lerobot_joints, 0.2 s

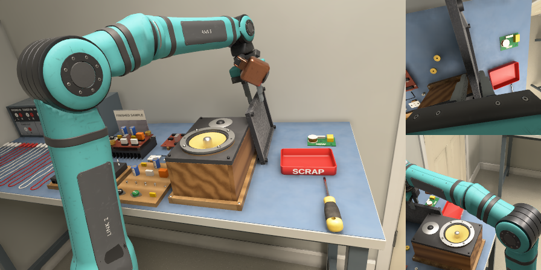R joints 20 2 94 -10 80 162, 648 -247 175, 0 -18 -98, 0 -98 18, 27. Camera -232 -413 476, 84 36 -42, 33 -93 -15
{"j1.pos": 19.5, "j2.pos": 2.4, "j3.pos": 93.9, "j4.pos": -9.7, "j5.pos": 80.3, "j6.pos": 162.0, "grip.pos": 25}

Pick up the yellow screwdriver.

{"j1.pos": 19.4, "j2.pos": 2.1, "j3.pos": 92.9, "j4.pos": -9.6, "j5.pos": 81.5, "j6.pos": 161.9, "grip.pos": 25}
